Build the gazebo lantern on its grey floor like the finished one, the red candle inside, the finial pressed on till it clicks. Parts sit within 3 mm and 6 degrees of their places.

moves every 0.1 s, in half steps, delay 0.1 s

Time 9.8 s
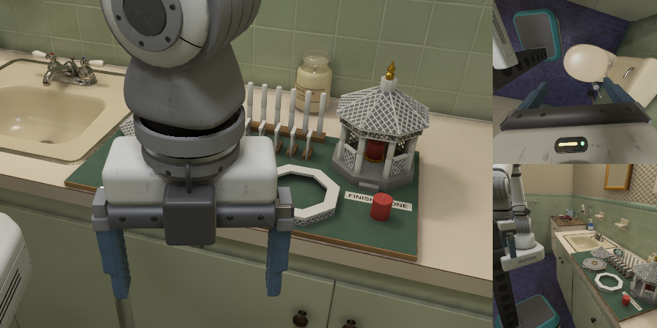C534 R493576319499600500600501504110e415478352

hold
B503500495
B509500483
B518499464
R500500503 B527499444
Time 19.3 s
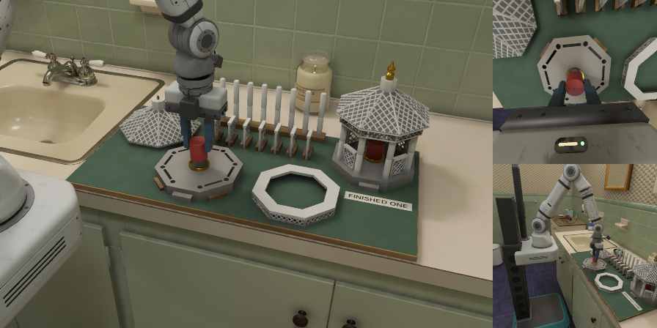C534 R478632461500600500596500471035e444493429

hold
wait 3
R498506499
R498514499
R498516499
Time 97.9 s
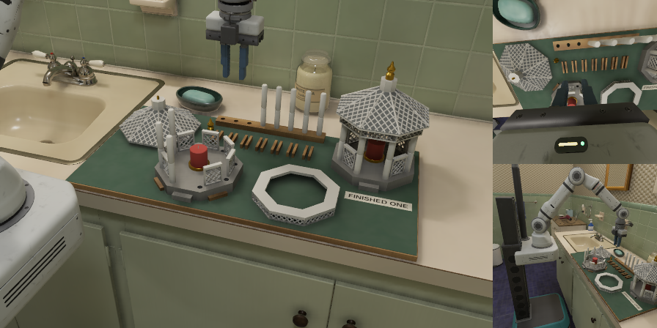C534 R500609499499600499596501472026e448501441

R572522551
R557526541
R535526526
R517520511
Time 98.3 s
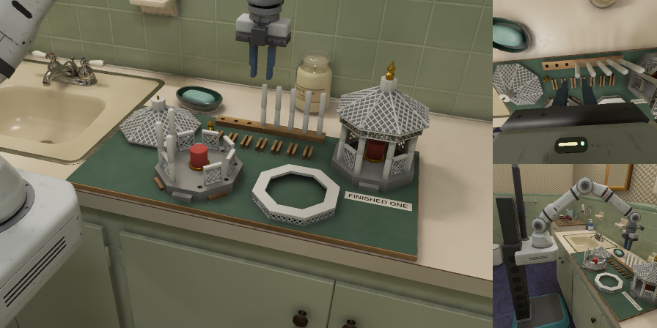C534 R512615508499600499596501472026e456512448

R506510502
R500504500
hold
R498500499
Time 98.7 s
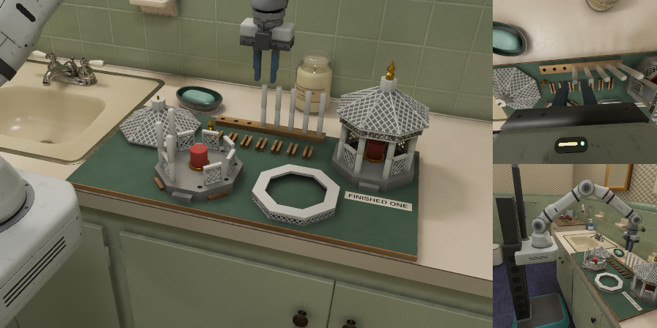C534 R512616509500600500596500472026e457513449

hold
hold
hold
R501516498
R501532498
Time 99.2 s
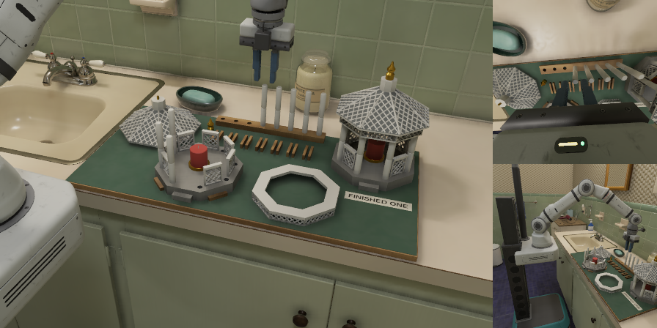C534 R512617509500600500596500472026e457513449

R501540498
R500534500500500500475
R498522499
hold
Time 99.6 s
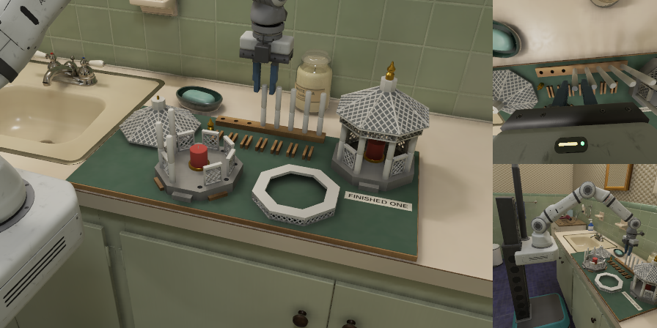C534 R512624508499600499596500472020e459517450

hold
hold
hold
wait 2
R500478500
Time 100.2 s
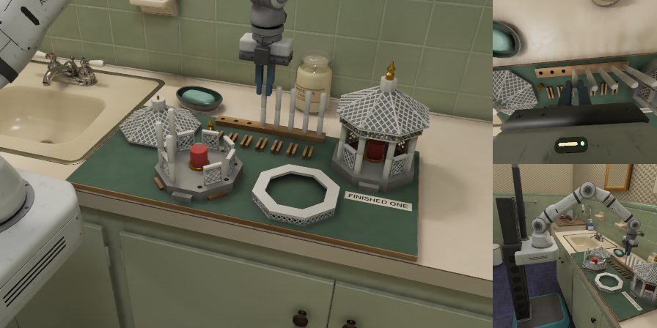C534 R512624508500600500596500472012e458516450

R499458497
R490444492
R477444481
R457444466
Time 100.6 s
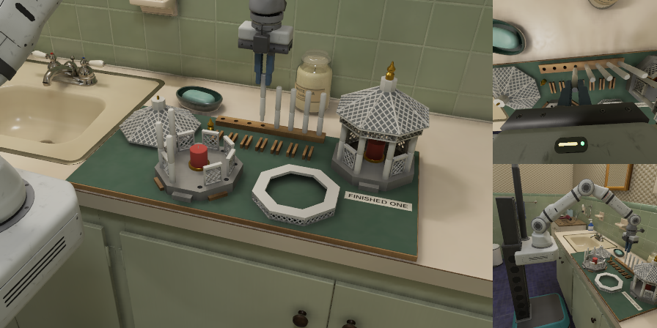C534 R510614507500600500596500472012e455510447

R440448451
R428456442
R424466441
R424474441
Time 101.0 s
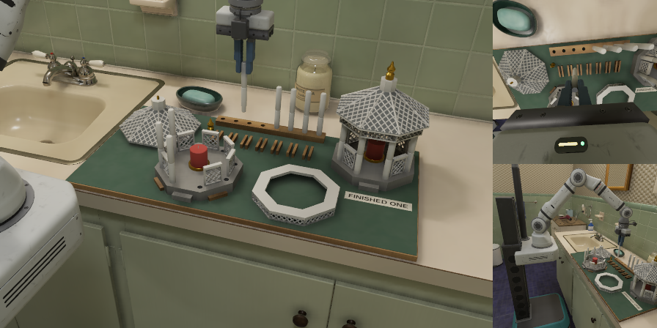C534 R499606497500600500596500472012e447500440

R423478438
R425486439
R430494443
R446506458
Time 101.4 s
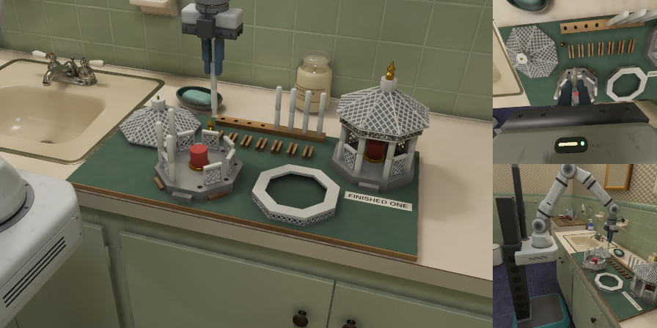C534 R481602483500600500596500472012e433487427

R466514472
R485516488
R497514497
hold
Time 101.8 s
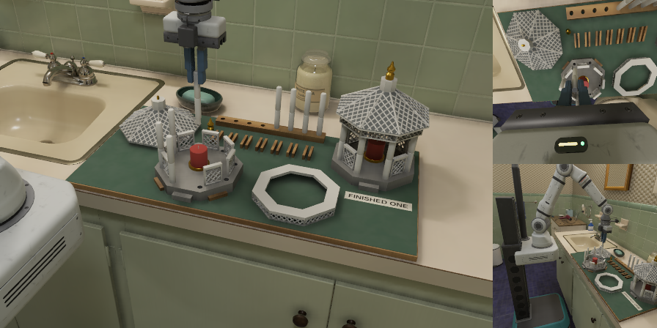C534 R477605479500600500596500472012e431486425

R500502500
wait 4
R500500500
hold
hold
R497504501
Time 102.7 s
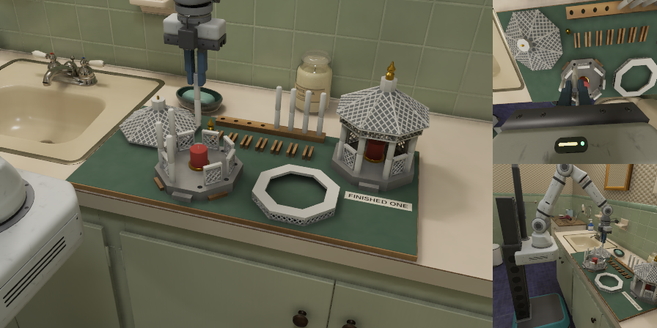C534 R477605480500600500596500472012e432486426

R496512500
R497528501
R500544500
R500552500
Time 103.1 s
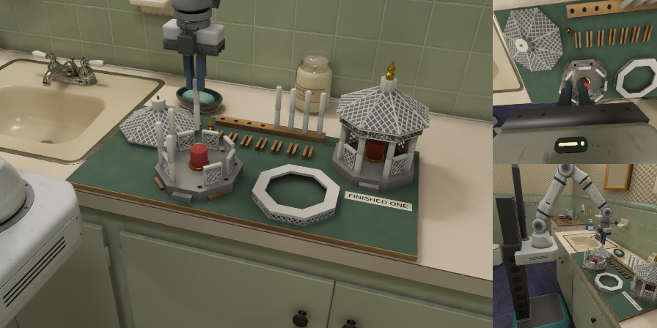C534 R476611480499600500596500472012e434487428

R500550500
R500536500
R501524498
R501516498
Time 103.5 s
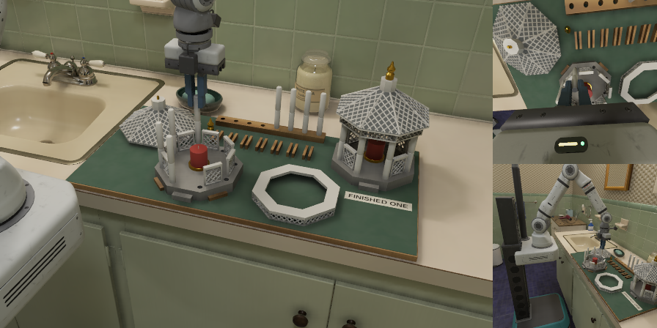C534 R476618480499600500596500472012e436490432

R500516500
R500516500
R500516500
R500510500
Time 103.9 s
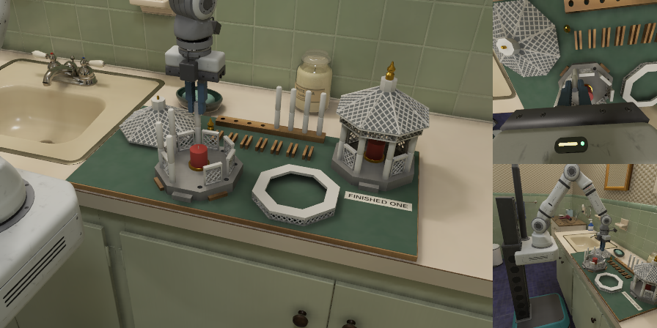C534 R476622480500600500596500472012e438492434

hold
hold
R500502500500500500514
hold
hold
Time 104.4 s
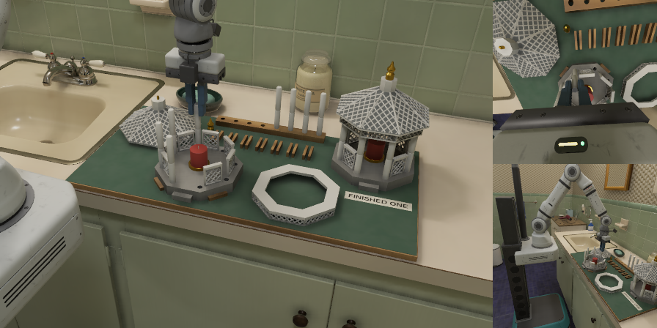C534 R476623480500600500596500472015e439492434

hold
hold
hold
R500486500
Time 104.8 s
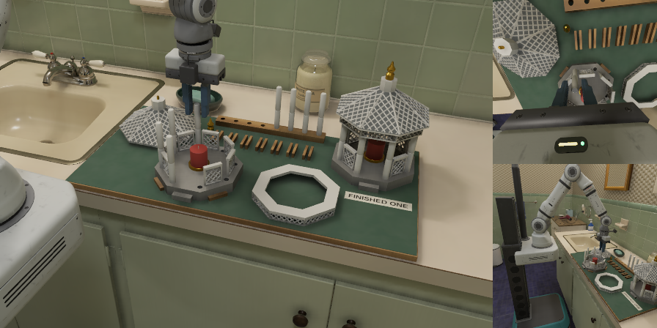C534 R476623480500600500596500472026e439492434

R500462500
R504446501
R510444506
R531454519
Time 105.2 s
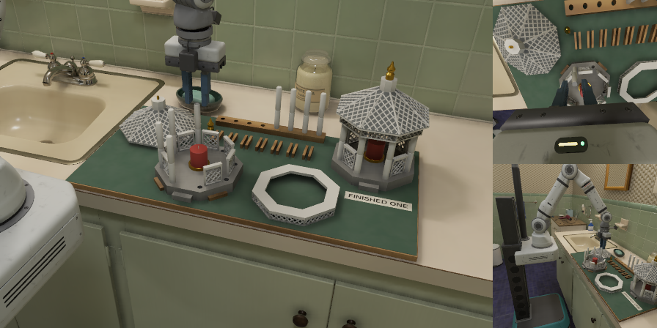C534 R477614480500600500596500472026e435489430

R559464536
R581476546
R589486552
R591494554
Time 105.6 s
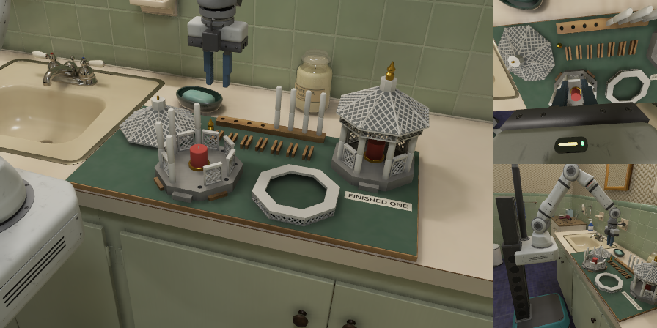C534 R492608489499600499596501472026e442494434

R592502555
R592510555
R593516553
R581522546
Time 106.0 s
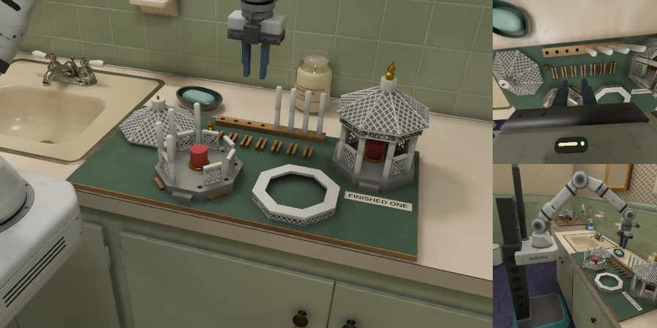C534 R511610500499600499596501472026e454506443

R563528537
R540528524
R519522512
R504512501
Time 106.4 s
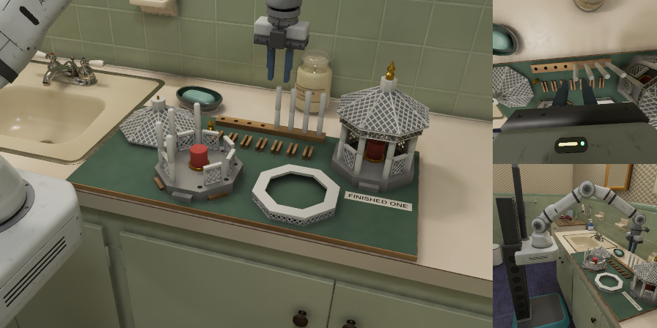C534 R520615506499600499596501472026e461516447

hold
hold
R500500500
hold
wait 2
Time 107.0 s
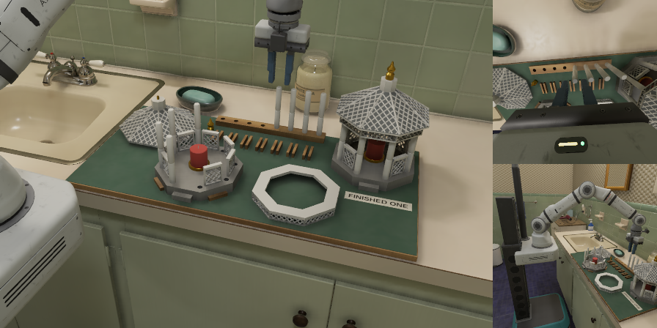C534 R520616506500600500596500472026e461516447

R500516500
R501532503
R501542503
R499536502500500500475
R498524499
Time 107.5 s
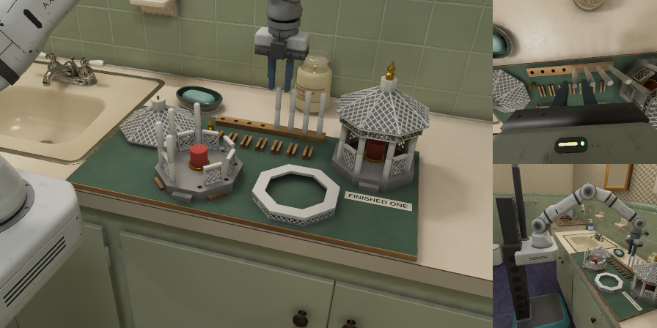C534 R521622506499600499596500472026e463519449

hold
R501502498
hold
hold
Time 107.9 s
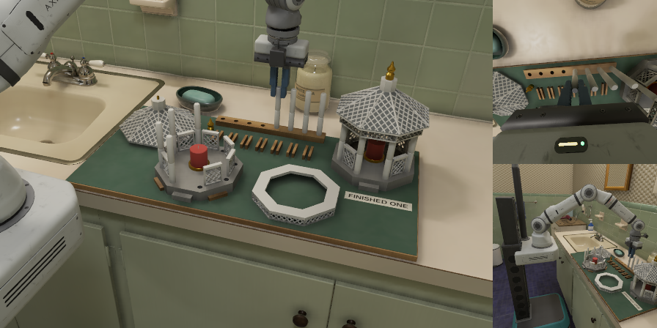C534 R520624506500600500596500472012e463520449

hold
R500500500
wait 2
R500478500
R499458497
R492446486
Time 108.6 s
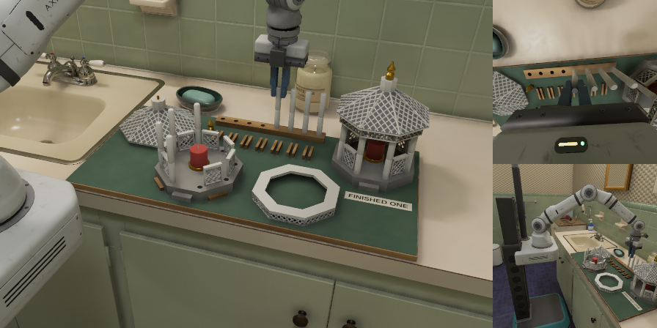C534 R521622506500600500596500472012e462518448

R481450471
R466452448
R451456426
R445462415
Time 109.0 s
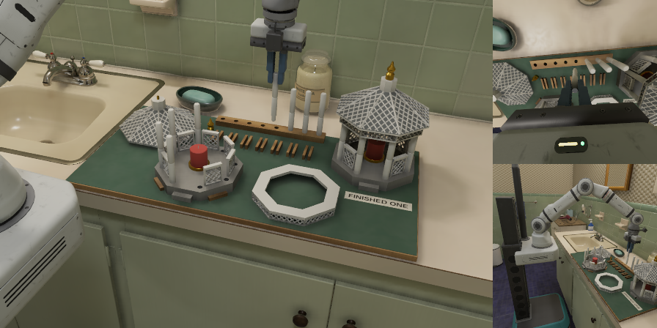C534 R517613501500600500596500472012e458510444

R442468411
R442476411
R441478409
R441480409
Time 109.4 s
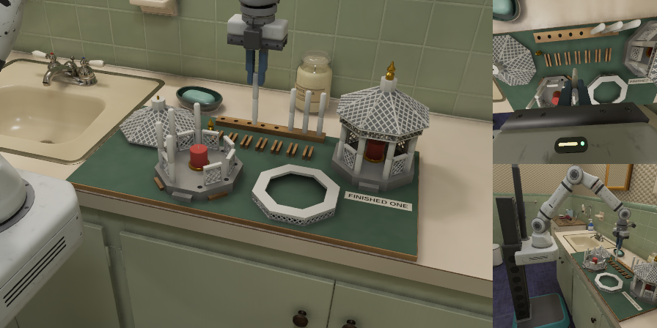C534 R504606480500600500596500472012e445492428

R443482409
R443486409
R441490409
R441494409
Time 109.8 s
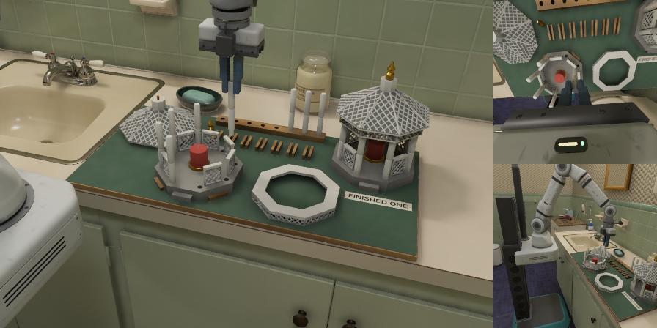C534 R492602461500600500596500472012e434483415

R443500414
R456508432
R469516452
R484516475
